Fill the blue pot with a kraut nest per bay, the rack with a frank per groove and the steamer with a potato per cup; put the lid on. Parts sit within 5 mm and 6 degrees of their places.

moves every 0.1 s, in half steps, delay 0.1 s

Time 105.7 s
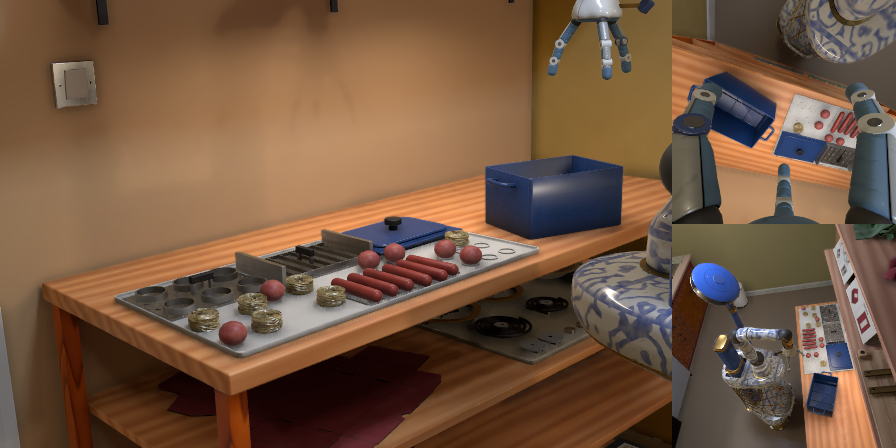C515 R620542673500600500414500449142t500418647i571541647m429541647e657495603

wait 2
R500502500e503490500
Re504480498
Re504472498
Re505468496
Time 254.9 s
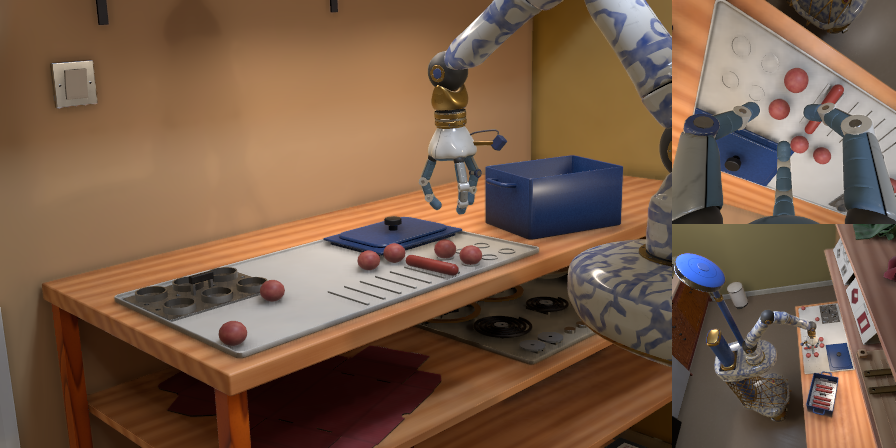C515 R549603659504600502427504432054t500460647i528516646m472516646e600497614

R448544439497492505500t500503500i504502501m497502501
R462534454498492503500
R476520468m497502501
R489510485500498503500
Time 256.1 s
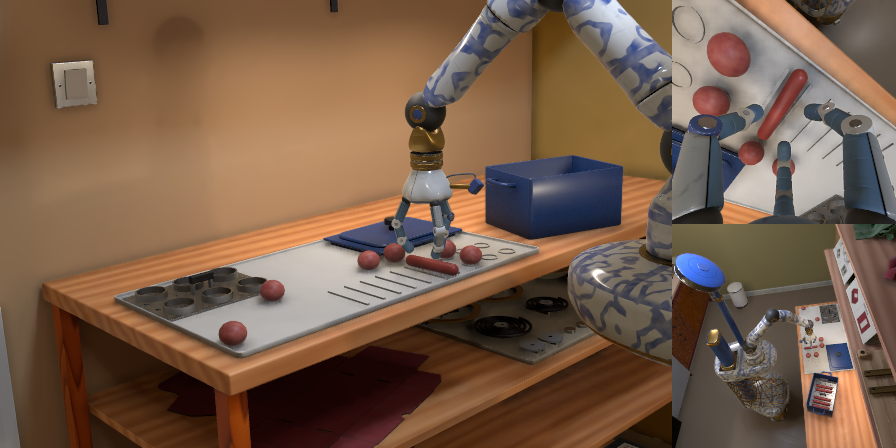C515 R537620644500600500432500427054t500465646i530517647m470517647e590503615

R500528500i495497500
R503514500t500505500i495497500m505497500
Rt500504500i495497500m505497500
Rt500504500
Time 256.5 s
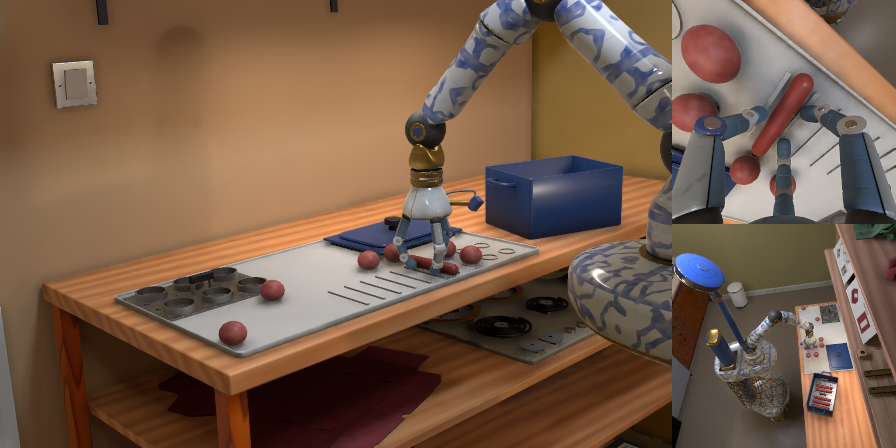C515 R537626644500600500432500427043t500470646i526515647m475515647e587506617

Rt500504500i495497500m505497500
Rt500504500i495498500m504497500
Rt500504500i495498500m504498500
Rt500499500i495498500m505497500
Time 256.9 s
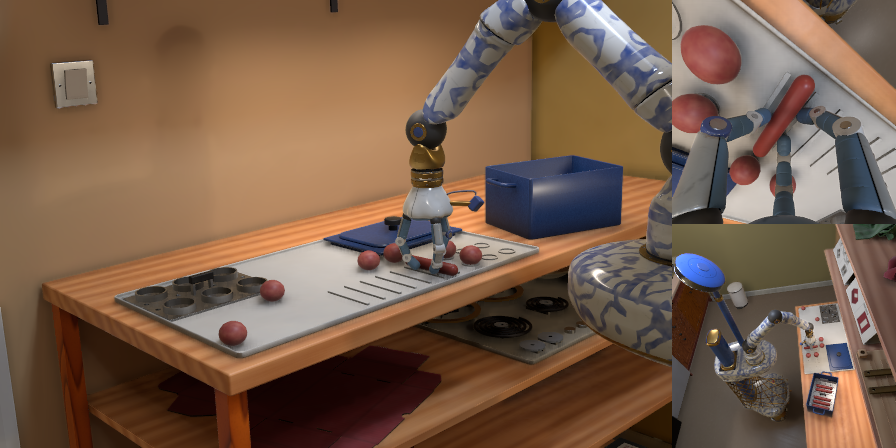C515 R537626644500600500432500427034t500475646i522512647m479512647e587506617

Rt500499500i495497500m500500499
Rm499500500
Ri496497500
Ri496497500
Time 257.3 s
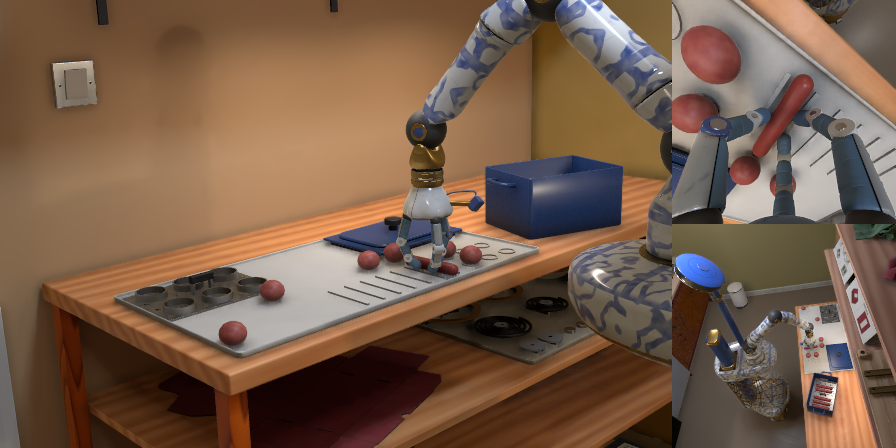C515 R537626644500600500432500427029t500474647i517510647m481511646e587506617

R499496502t500502499i499499499m501499499
R498484499t500506498i496497498m506497498
R490474486500502500500t500509497i492494495m510494496
R479476468500506500500t500510497i491493495m510494496
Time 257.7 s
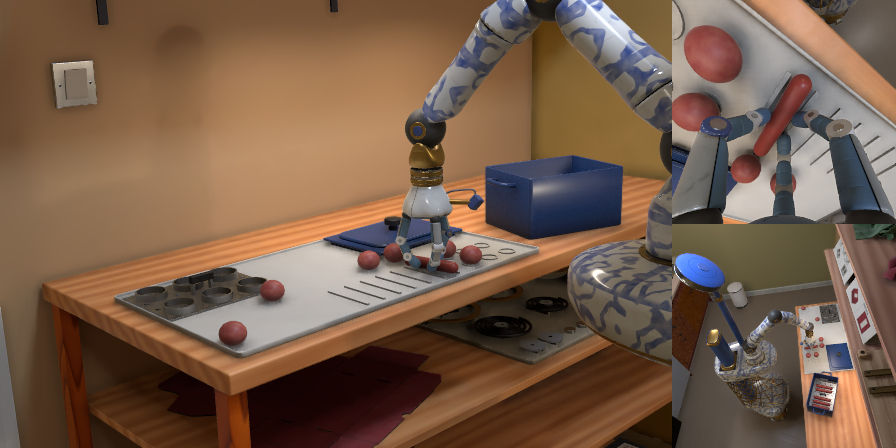C515 R536625644500600500432500427027t500474646i515510646m482511646e588506616

R475486463500506500500m506495497
R477494470500506500500t500510497i493493496m505496498
R487498481m504496497
hold
